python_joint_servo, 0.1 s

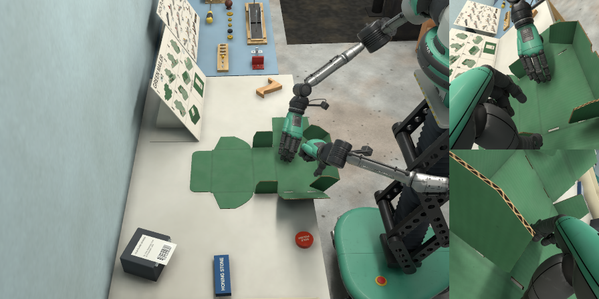R joints 28 30 -54 71 80 -40 -88, 473 -94 814, 35 3 -94, -1 100 3, 96, tips 14 -15 121, 21 106 124, 4 106 125, -13 107 122, -28 104 102. L joints 22 53 -40 103 88 -51 -59, 422 151 971, 16 -14 -98, -20 96 -17, 29, tips 15 -16 124, 15 -78 125, 6 -43 74, -10 -40 66, -22 -39 60. Torso joints 424. Base. Camera 661 1236 2085, 2 -72 -69, -100 0 -4
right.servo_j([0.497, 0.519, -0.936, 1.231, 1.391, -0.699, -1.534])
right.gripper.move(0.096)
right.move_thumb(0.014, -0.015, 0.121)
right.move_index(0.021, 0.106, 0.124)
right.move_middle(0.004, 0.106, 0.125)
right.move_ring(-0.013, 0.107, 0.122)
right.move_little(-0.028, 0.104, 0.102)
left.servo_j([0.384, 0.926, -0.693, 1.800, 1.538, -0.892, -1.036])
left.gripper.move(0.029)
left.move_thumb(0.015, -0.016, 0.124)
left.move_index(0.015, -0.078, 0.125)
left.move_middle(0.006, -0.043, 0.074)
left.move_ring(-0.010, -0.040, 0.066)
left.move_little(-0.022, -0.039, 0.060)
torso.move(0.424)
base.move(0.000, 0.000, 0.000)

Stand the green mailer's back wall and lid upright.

right.servo_j([0.498, 0.496, -0.941, 1.179, 1.398, -0.696, -1.566])
right.gripper.move(0.091)
right.move_thumb(0.018, -0.008, 0.123)
right.move_index(0.024, 0.091, 0.128)
left.servo_j([0.587, 0.699, -0.768, 1.515, 1.448, -0.975, -1.300])
left.gripper.move(0.025)
left.move_thumb(0.015, -0.019, 0.124)
left.move_index(0.015, -0.075, 0.125)
left.move_middle(0.006, -0.043, 0.075)
left.move_ring(-0.011, -0.040, 0.066)
